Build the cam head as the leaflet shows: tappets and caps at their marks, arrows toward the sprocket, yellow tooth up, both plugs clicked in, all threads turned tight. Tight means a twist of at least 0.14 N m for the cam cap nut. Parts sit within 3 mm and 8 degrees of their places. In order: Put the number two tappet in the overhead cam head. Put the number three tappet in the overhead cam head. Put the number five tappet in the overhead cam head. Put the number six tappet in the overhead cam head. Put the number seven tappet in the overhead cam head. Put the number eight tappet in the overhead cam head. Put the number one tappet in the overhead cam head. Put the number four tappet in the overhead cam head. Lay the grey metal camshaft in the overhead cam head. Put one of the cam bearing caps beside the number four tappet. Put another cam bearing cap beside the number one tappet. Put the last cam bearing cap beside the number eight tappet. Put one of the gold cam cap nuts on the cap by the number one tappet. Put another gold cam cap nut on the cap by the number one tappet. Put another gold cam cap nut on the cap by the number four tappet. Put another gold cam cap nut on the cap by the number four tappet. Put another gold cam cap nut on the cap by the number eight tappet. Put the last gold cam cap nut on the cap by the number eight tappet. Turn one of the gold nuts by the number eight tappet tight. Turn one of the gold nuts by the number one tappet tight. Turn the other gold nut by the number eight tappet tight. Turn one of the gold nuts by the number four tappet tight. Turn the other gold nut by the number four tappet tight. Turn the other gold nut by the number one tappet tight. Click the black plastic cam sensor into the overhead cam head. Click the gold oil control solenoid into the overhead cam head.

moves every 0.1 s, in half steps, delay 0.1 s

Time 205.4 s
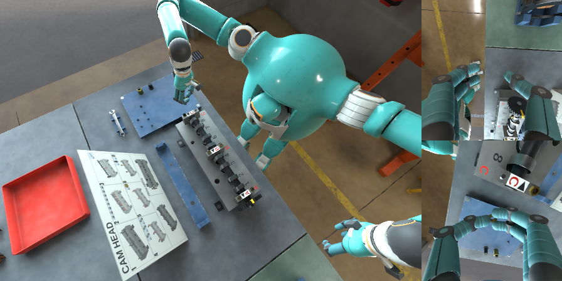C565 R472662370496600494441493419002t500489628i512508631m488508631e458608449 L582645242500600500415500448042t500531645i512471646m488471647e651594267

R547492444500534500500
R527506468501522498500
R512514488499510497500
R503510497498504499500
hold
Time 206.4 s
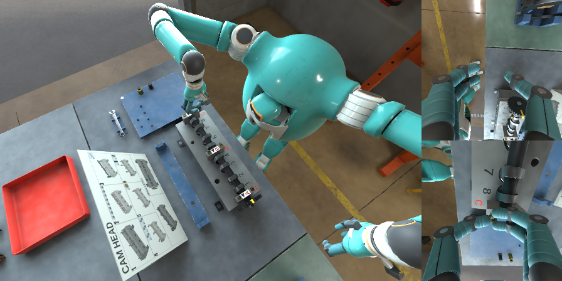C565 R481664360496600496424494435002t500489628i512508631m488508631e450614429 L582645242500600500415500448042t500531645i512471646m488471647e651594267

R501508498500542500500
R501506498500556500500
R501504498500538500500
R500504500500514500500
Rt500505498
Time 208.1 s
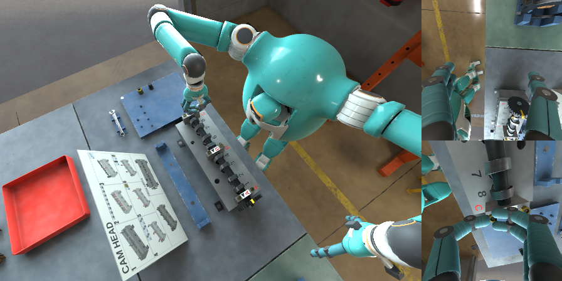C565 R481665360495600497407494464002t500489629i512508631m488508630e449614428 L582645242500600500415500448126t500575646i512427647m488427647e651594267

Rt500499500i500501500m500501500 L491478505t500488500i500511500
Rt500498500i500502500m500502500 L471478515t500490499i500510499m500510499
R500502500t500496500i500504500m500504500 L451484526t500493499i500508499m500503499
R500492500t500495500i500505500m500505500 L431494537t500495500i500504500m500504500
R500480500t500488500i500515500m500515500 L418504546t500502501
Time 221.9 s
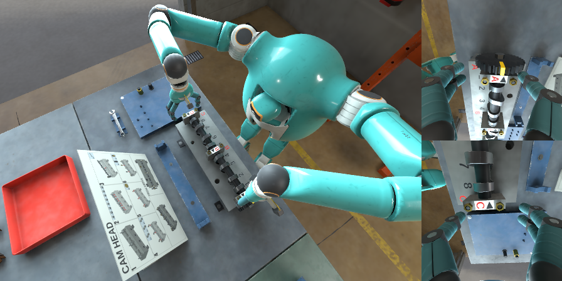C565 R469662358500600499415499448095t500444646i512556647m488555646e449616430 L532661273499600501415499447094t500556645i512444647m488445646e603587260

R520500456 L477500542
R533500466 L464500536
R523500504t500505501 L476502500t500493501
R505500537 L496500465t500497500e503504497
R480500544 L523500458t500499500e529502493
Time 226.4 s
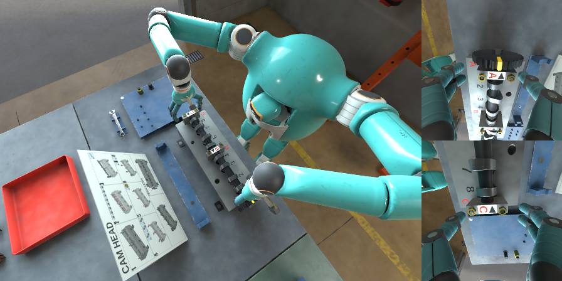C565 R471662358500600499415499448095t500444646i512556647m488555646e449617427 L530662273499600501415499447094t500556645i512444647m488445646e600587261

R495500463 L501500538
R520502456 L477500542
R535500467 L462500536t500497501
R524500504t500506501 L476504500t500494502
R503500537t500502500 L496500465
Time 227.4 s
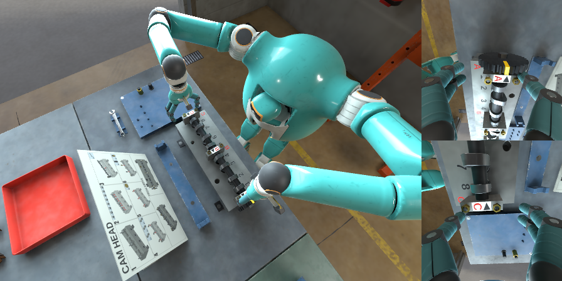C565 R469662356500600499415500448096t500443645i512556647m488555646e449617428 L532662275499600500415499447096t500558645i512444647m488445646e603586261

R535498465 L465500535t500496501
R525500503t500506501 L476502500t500493501
R502500538t500502501 L497500463t500497500
R479500546 L523500458t500499500
R466500531500500500500 L537500471t500501500
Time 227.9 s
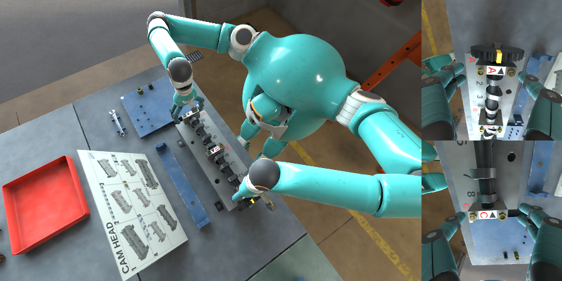C565 R473662356500600499415499448095t500444646i512556647m488555646e448618424 L528662275499600501415499447094t500556645i512444647m488445646e598587261

R476500494 L524500506
R496500461 L501500538e492488507
R521502454 L477500542e467484514
R533500466e495500454 L464500536
R523500504t500506500 L476502500t500494501
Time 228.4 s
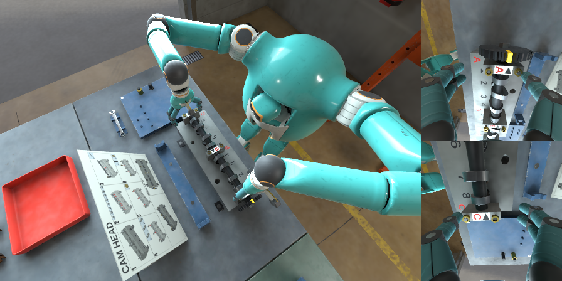C565 R472663351500600499415500448098t500441645i512556647m488555646e448619422 L529662279499600500415499447098t500560645i512444647m488445646e600585262

R503498537t500502500 L497500463
R482502545 L524504456t500499500
R466500531t500499500 L536500470
R476500494 L524500506
R496500461 L502500538
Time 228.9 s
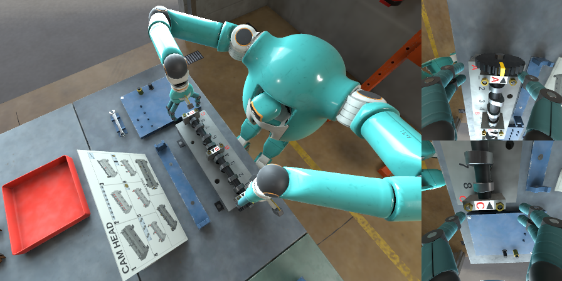C565 R469662358500600499415499448095t500444646i512556647m488555646e449616429 L532662273499600501415499447094t500556646i512444647m488445646e603587261

R520500456 L477500542
R535500467 L463500534
R524500504t500506501 L476502500t500493501
R503500537t500502500 L498500466t500498500
R480498544 L523500458
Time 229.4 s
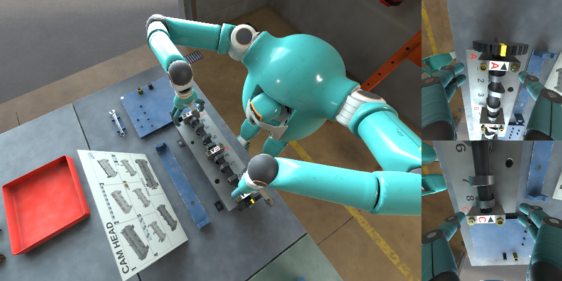C565 R474663353500600499415499448095t500444646i512556647m488555646e447618421 L527662277499600501415500447094t500556645i512444647m488445646e597586262

R466500531 L536500470
R476500494 L524500504
R496500461 L501500536
R520500456 L477500542
R533500466 L461500537e457490513
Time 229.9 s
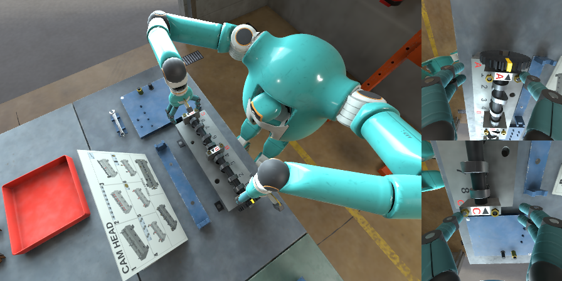C565 R470662353500600500415500447101t500438644i512556647m488555646e448618425 L531662276498600500416499446099t500561644i512444647m488445646e603587261

R522502505t500505501 L475502502
R506500536 L493500466t500498501
R501498531t500500501 L504500471
R501500512t500499500 L503500488
hold
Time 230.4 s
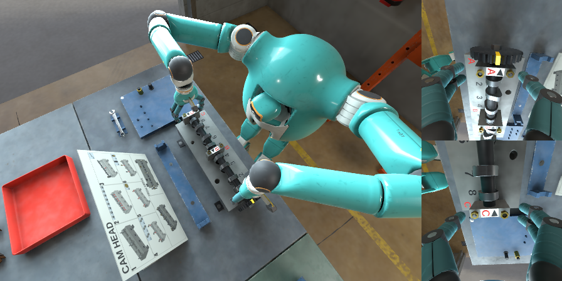C565 R474662356500600499415499448095t500443646i512556647m488555646e448618425 L527662275499600501415499447095t500557646i512444647m488445646e598587261

hold
hold
hold
R481500513 L520500489
R463500518 L537500482
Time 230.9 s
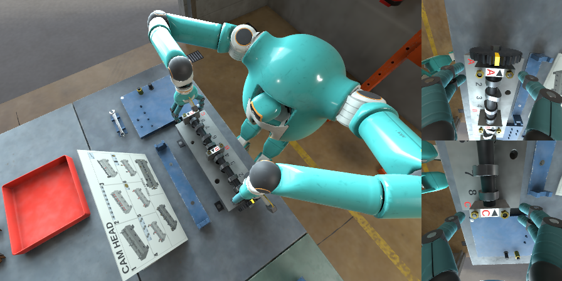C565 R473662356500600499415499448096t500443645i512556647m488555646e448618425 L527662274499600501415499447094t500556646i512444647m488445646e598587261

R475500493 L526500505
R497500463 L503500537
R522500457 L476500544
R535500465t500503501 L462502536
R524502504t500506501 L477504498t500494501
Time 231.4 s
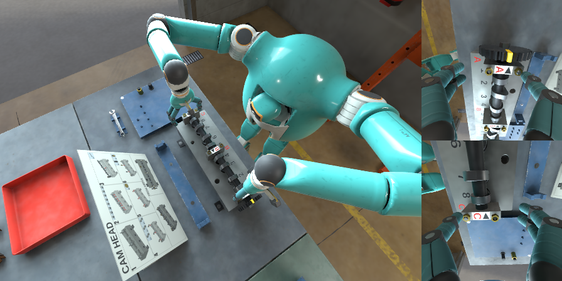C565 R472662351500600499415500448098t500440645i512556647m488555646e448619422 L529661279499600500415499447098t500560645i512444647m488445646e601586261

R502500538t500502500 L497500463t500498500
R480498544 L523500458
R467500529 L537500471e540498494
R476500494 L524500506t500501500
R495500463 L501500538
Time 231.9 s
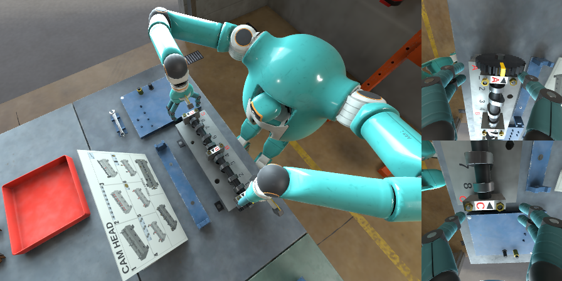C565 R469662358500600499415499448095t500444645i512556647m488555646e449617429 L532662273499600501415499447094t500556646i512444647m488445646e603587260

R520500456 L477500542
R535500467 L461500537t500497500
R524502506t500505501 L476502500t500493501
R502500538 L497500463t500497500
R481498542 L522500457t500499500
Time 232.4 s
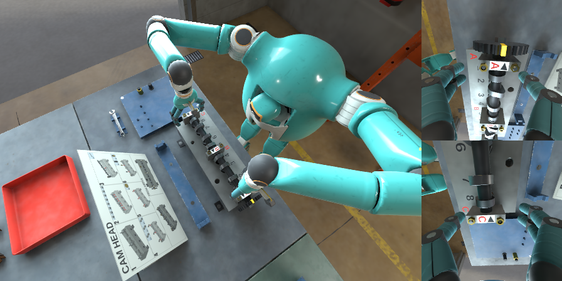C565 R474663353500600499415499448095t500443645i512556647m488555646e447619421 L527662277499600500415500447095t500556645i512444647m488445646e597586262

R467500529t500499500 L537500471t500501500
R475500493t500499500e501494503 L526500505t500501500
R495500463 L501500536
R520500456 L476500544e467484514
R535500465t500503500 L464500536
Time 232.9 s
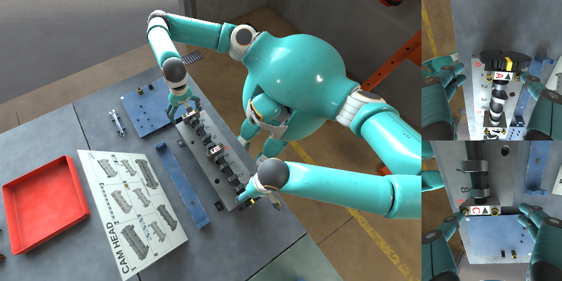C565 R470662354500600500415500447100t500438645i512556647m488555646e448618425 L531661277498600500415499447100t500562645i512444647m488445646e603587261

R524502504t500506501 L477502498t500494501
R503500537t500502500 L497502463t500498500
R480498544 L522500457
R466500531 L536500470
R476500494 L526500505
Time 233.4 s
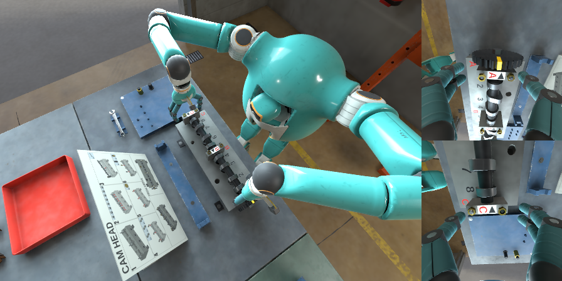C565 R471662358500600499415499448095t500444645i512556647m488555646e448617427 L530662273499600501415499447094t500556645i512444647m488445646e600587261

R496500461 L503500537
R520500456 L477500542
R535500467 L462502536t500497501
R524504504t500505501 L474504499t500495501
R503500537t500501501 L496500465t500498501
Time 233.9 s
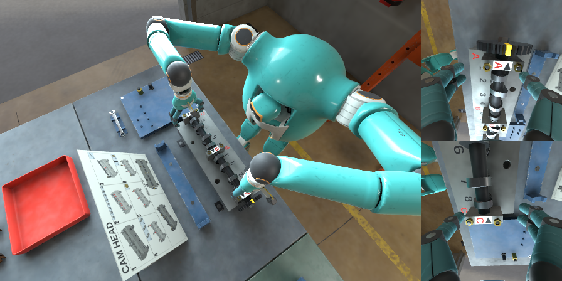C565 R474663351500600499415500448096t500443645i512556647m488555646e447619420 L527662279499600500415499447095t500557645i512444647m488445646e598586262

R480498544 L523500458
R466500531 L537500471
R476500496 L524500504e522492501
R495500463 L501500536t500501500
R520502456 L477500542
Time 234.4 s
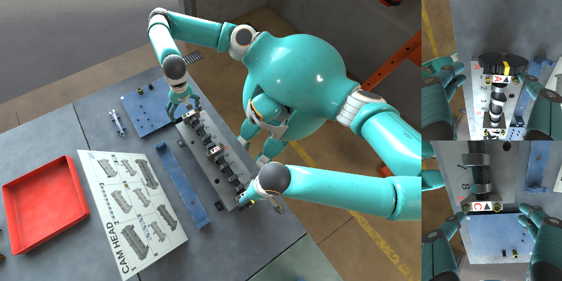C565 R469662356500600499415499448096t500443646i512556647m488555646e449618428 L532662275499600500415499447095t500557646i512444647m488445646e603587260

R534500465t500503500 L464502536t500497500
R523502504t500505500 L476504500t500494500
R506500536t500502500 L493500466t500498500
R501500531 L502500470
L503500488
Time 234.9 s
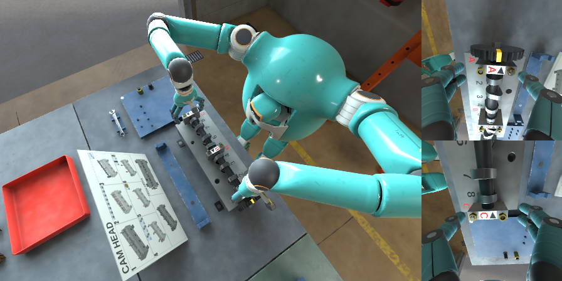C565 R474663355499600499415499448095t500444645i512556647m488555646e448619424 L527662275499600501415499447094t500556645i512444647m488445646e598587261

R500500500
hold
hold
hold
R499500502
